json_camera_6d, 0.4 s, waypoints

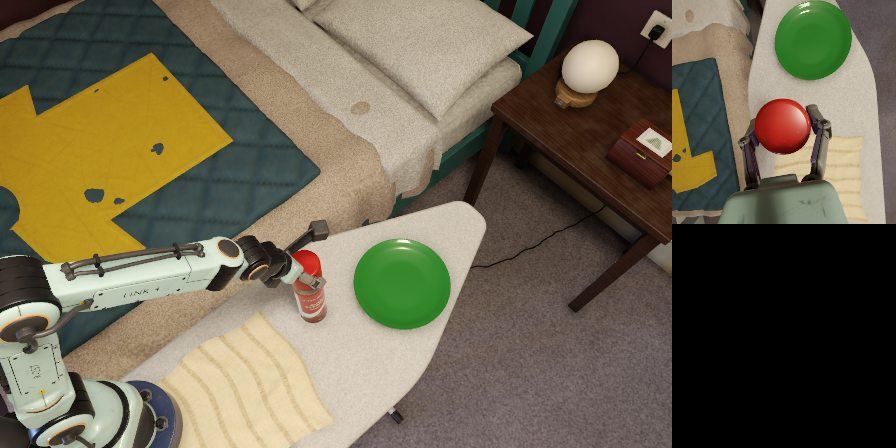R -52 77 862, 32 16 93, 72 60 -35, 55. Camera 1884, -3 -47 -88
{"arm": {"position": [-0.052, 0.077, 0.862], "rotation": [0.620, -0.780, -0.080, 0.716, 0.605, -0.348], "gripper": 0.055}}

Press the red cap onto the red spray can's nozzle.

{"arm": {"position": [-0.051, 0.088, 0.883], "rotation": [0.619, -0.781, -0.081, 0.717, 0.604, -0.347], "gripper": 0.046}}
